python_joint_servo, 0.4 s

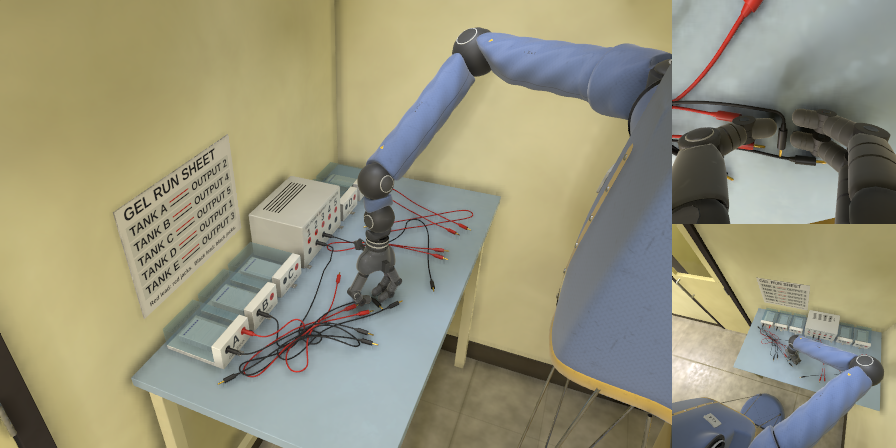R joints 86 36 -124 108 -53 -14 -86, 644 -181 4, 2 5 -100, -44 -89 -6, 17, tips 0 -20 159, 15 19 160, -15 19 160. Torso joints 902. Base. Camera 136 843 1016, 43 -71 -55, -86 -51 -2
arm.servo_j([1.499, 0.629, -2.161, 1.879, -0.918, -0.244, -1.499])
arm.gripper.move(0.017)
arm.move_thumb(0.000, -0.020, 0.159)
arm.move_index(0.015, 0.019, 0.160)
arm.move_middle(-0.015, 0.019, 0.160)
torso.move(0.902)
base.move(0.000, 0.000, 0.000)

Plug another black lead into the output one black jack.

arm.servo_j([1.499, 0.630, -2.161, 1.880, -0.917, -0.245, -1.499])
arm.gripper.move(0.005)
arm.move_thumb(0.000, -0.014, 0.159)
arm.move_index(0.015, 0.014, 0.160)
arm.move_middle(-0.015, 0.014, 0.160)
